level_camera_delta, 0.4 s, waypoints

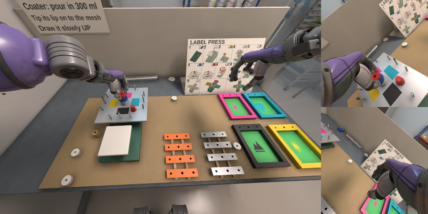R 285 235 315, 0 100 0, -30 0 96, 39, tips 15 20 124, 24 74 125, 6 73 125, -10 40 66. L -164 308 331, 0 100 -1, -23 -1 -97, 22, tips 16 -29 124, 24 -66 125, 6 -65 125, -10 -43 55. Base. Head -3 50. Camera 463, 0 76 65, 100 0 0

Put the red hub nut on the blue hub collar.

R501500500500501500500t500500500i500499500m500500500r500500500 L500500502501573499485t500484495i498509497m501507497r500500500 B500500500 E495499
